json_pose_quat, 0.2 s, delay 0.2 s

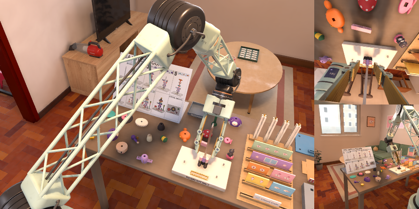R 591 -382 98, -60 1 -80, -2 -100 0, 57. Camera -125 -415 956, 70 27 -66, 38 -92 3
{"arm": {"position": [0.591, -0.382, 0.098], "rotation": [0.002, -0.948, 0.009, 0.318], "gripper": 0.057}}

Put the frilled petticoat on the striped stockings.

{"arm": {"position": [0.645, -0.317, 0.110], "rotation": [0.053, -0.934, 0.160, 0.314], "gripper": 0.083}}
